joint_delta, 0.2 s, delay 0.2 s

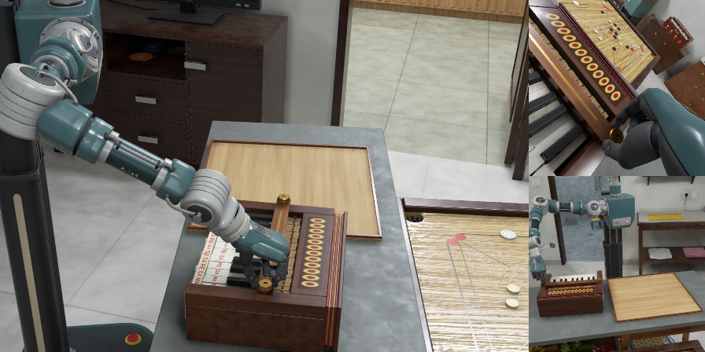R joints 32 103 -60 91 123 -28 -32, 417 -560 147, 1 -1 -100, 100 9 1, 10, tips 18 30 124, 15 64 126, 6 45 69, -10 42 62, -22 41 56. Torso joints 729. Base. Camera 258 -1616 960, 13 86 -49, 99 -13 2

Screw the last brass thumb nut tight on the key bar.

R499501501500498500502497t482503500i514497500m500500499r500500500l500500500 B500500500
